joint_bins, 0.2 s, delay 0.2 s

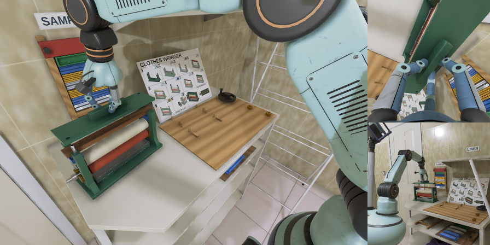R joints -23 29 65 -6 70 15, 570 228 245, 15 2 -99, 98 16 15, 24, tips 0 -10 147, 18 18 151, -18 18 151. Torso joints 266. Base. Camera 102 371 524, 57 -56 -60, -68 -73 3

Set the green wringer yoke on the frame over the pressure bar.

127 125 137 126 120 130 16 128 128 128 128 128 128 128 128 128 128 128 128 128
